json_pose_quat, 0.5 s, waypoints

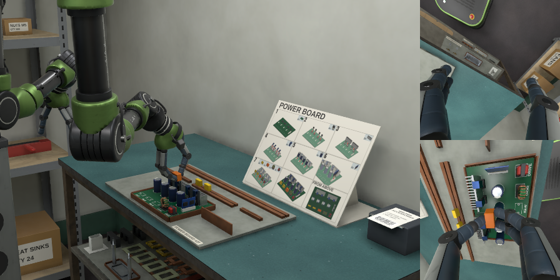R 474 -1 109, 18 -2 -98, -97 14 -19, 12, tips 0 -14 144, 12 15 146, -12 15 146. L 323 412 175, 0 0 -100, -35 94 0, 126, tips 0 75 145, 12 -74 147, -12 -74 147. Base. Camera -493 -1193 654, 65 71 -28, 73 -68 0
{"right": {"position": [0.474, -0.001, 0.109], "rotation": [0.062, -0.653, 0.751, -0.070], "gripper": 0.012, "thumb": [0.000, -0.014, 0.144], "index": [0.012, 0.015, 0.146], "middle": [-0.012, 0.015, 0.146]}, "left": {"position": [0.323, 0.412, 0.175], "rotation": [0.001, -0.175, 0.984, 0.000], "gripper": 0.126, "thumb": [0.000, 0.075, 0.145], "index": [0.012, -0.074, 0.147], "middle": [-0.012, -0.074, 0.147]}, "base": [0.000, 0.000, 0.000]}

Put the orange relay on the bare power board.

{"right": {"position": [0.415, 0.022, 0.060], "rotation": [0.056, -0.651, 0.755, -0.065], "gripper": 0.000, "thumb": [0.000, -0.008, 0.142], "index": [0.012, 0.008, 0.144], "middle": [-0.012, 0.009, 0.144]}, "left": {"position": [0.324, 0.411, 0.175]}}
